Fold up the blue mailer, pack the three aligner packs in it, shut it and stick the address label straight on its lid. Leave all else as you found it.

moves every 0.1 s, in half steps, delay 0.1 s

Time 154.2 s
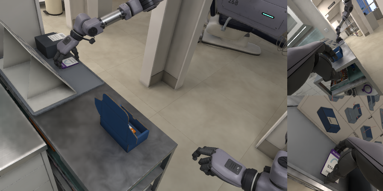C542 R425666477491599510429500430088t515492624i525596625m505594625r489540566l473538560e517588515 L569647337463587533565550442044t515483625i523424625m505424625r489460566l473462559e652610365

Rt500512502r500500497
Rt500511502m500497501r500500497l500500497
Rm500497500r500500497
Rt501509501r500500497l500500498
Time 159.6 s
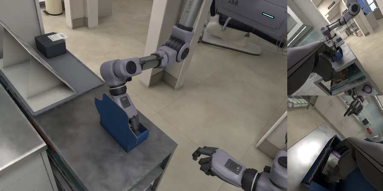C542 R503662382490599491569500427086t514494624i525595625m505595625r488542558l472539553e551612451 L569647337463587533565550442044t515483625i523424625m505424625r489460566l473462559e652610365

hold
Rt501506501i500497500 L458502498503502502500
Rt500502500i500499500m500499500 L417504495505504504500
Rt500499500i500501500m500501500 L391502496505506507500
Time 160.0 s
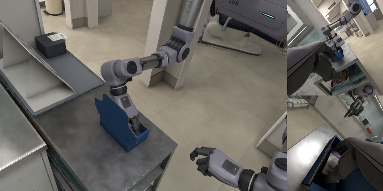C542 R504663382490599491569500427086t514494624i525595625m505595625r488542558l472539553e551612451 L564647337462586535564551443044t515483625i523424625m505424625r489460566l473462559e649610365

R498498499 L394504495505508507500
Ri500501500m500501500 L400504495503506505500
R501500498t500499500i500501500m500501500 L397504495503506505500
R498502499498498499500t500497500i500503500m500503500 L401502496503504505500
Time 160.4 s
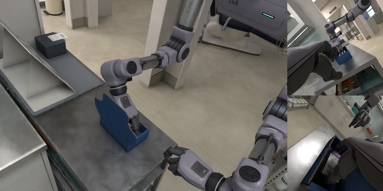C542 R504662381490599491569500427089t514492624i525596625m505597625r488542558l472539553e551612451 L542648336460583540559556442044t515483625i523424625m505424625r489460566l473462559e625607362

R500504500494498495500t501495499i501508500m500507500r500499502l500499502 L409502499505504504500
R499508502487500490500i501506500m500509500r500499505l500499504 L419500502
R499512504484500485500i500504500r500499506l500499505 L429498510
R499516504486500486500i500502500r500499505l500499504 L446500513
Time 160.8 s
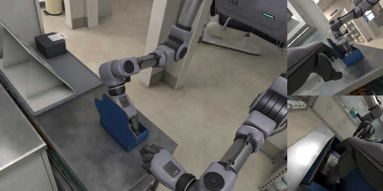C542 R504663381494599485569493428096t515488623i526604625m505605625r489541561l473538556e549613453 L524648336460581543556559442044t515483625i523424625m505424625r489460566l473462559e606597355

R502518501492500491500 L459500516
R504518498r500500502 L472502519
R504518495498500499500l500500501 L480502522
R504518498t500502501r500500501 L490502525499500502500
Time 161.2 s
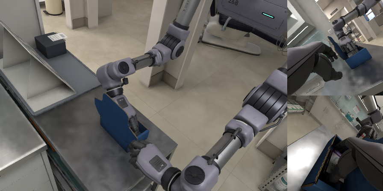C542 R504666381500598480569486429096t515485622i526605624m505606625r489540565l473537559e546613456 L516648340460581543556559442044t515483625i523424625m505424625r489460566l473462559e598591355

R503520502 L505502527
Rt499505502 L519504530498500503500
Rt499506502 L524502534496500505500
R502516504t499507502 L522502540496500505500
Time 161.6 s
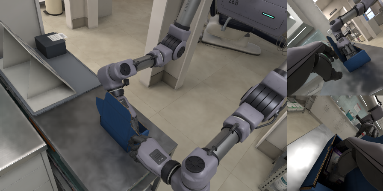C542 R504667380498598481568488428096t516484622i526606624m505606625r489540566l473538559e547613455 L517649345458581541555559441043t515483625i523424625m505424625r489460566l473462559e600596361

L513504541498500503500
Rt499508502 L508510542499500504500i500497501
Rt499509503 L503516541503502505500
Rt499509503 L500520536507502508500i500496501
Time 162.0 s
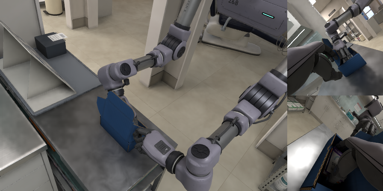C542 R504667381497598482568488428096t515485622i526606624m505606625r489540566l473538559e548613455 L520650353456580540553560440043t515483625i523425625m505424625r489460566l473462559e606603371

Rt499510503 L496526530508502509500
L497534520513500510500
Rt499511503 L497540508513500510500i500500499
L498538499508500509500i500501499m500497500
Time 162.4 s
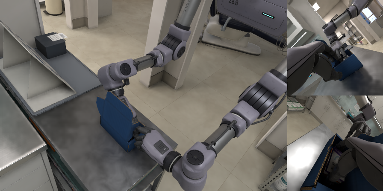C542 R504667381497598482568488428096t515486622i526606624m505606625r489540566l473538559e547613455 L519655359451574546549567445044t515483625i523422626m505426625r489460566l473462559e606603371

Rt500511503 L500530497503500505500
L504526501i500501500
Rt500512503 L508522503m500498501
R503512502 L508522503
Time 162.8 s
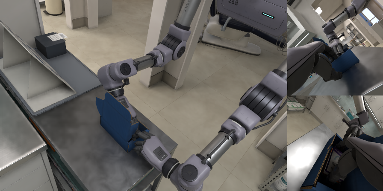C542 R504667381497598482568489428096t515486622i526606624m505606625r489540566l473538559e548613455 L519661358448570549546571447045t515483625i523422625m505423625r489460566l473462559e602599363

R502508504 L509524505i500504500
R502494504497498495500t499512503 Li499507500m500504500
R502480504498498499500 Li499509500m500506500
R505458504508498509500 Li499512500m500508500
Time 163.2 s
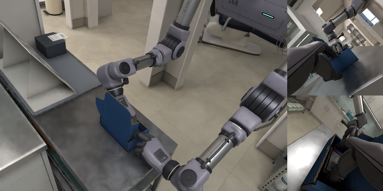C542 R504665381498598482568488428096t515495625i526606624m505606625r489540566l473538559e547613456 L519662358447569549545572447051t515483625i524416625m505417626r489460566l473462559e601596360

R506446505518498516500t500495499 Li499513500m500509500
R507460501514500514500t500491498 Li499515499m500511499
L508518506i499516499m500511499
Rt500496499 Li498517498m500512499
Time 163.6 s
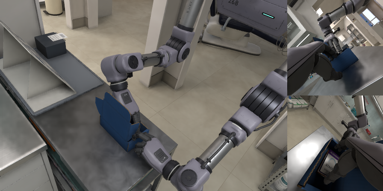C542 R504657381490599490569500428096t515491624i526606624m505606625r489540566l473538559e552613452 L519662358447569549545572447050t515483625i524417626m505418626r489460566l473462559e600596360

Li498518498m500513499
Lm500513498
Li498519498m500514498
R503500502 Li498519497
R506500502 Li498520497m500514498
R506502502 Li498520496m500514497
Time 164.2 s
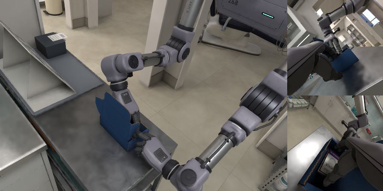C542 R504657382489599490569500428096t515488623i526606624m505606625r489540566l473538559e552612451 L519661358446568550544573448047t515483625i523420626m505421626r489460566l473462559e600596361

Li498520496m500515497
Li498520496
Li498520496m500515497
R503500502
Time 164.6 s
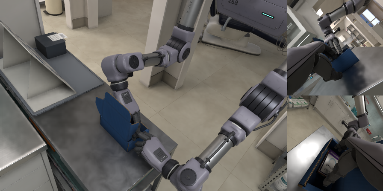C542 R504657382489599490569500428096t515488623i526606624m505606625r489540566l473538559e552613451 L519661358446568550544573448046t515483625i523422625m505422626r489460566l473462559e600596361

R502478514 Li498521496
R499450530497500498500 L510526503m500515496
R482452555486508492500
R459476577476518486500 Li498522496
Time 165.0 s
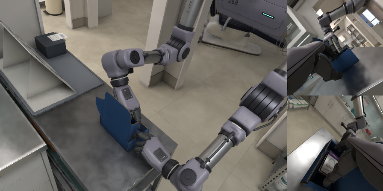C542 R504652384490599489569499428096t515488623i526606624m505606625r489540566l473538559e552613454 L519661358446568550544573448045t515483625i523422625m505423625r489460566l473462559e600596360

R443496598466524481500
R438502601462526480500
R438504604461526479500 Li498522496m500515497
R438506601461528479500
